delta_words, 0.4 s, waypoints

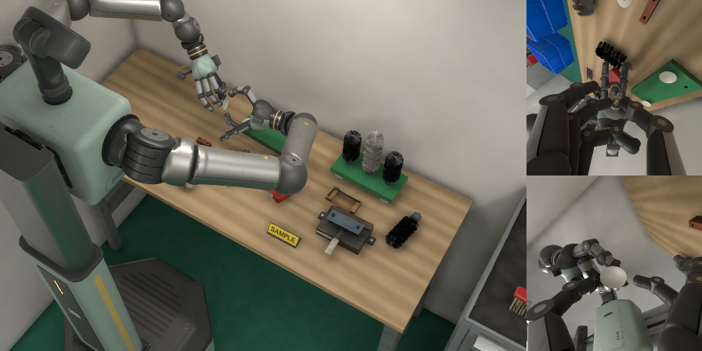R -146 1508 1351, -92 -2 38, -21 86 -46, 51, tips 0 -35 133, 23 103 129, 0 33 134, -23 103 129. L -169 1501 1361, 38 72 -58, 31 49 82, 10, tips 0 18 146, 23 -31 146, 0 -10 143, -23 22 97. Base. Camera 1696, -2 81 58, 100 3 0

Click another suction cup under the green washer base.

R left 9 away 4 tipaway 0 close 3t500502499i500499500m500497498r500499500 L right 1 close 10t500491496i500500500m500510496r500500500 B500500500
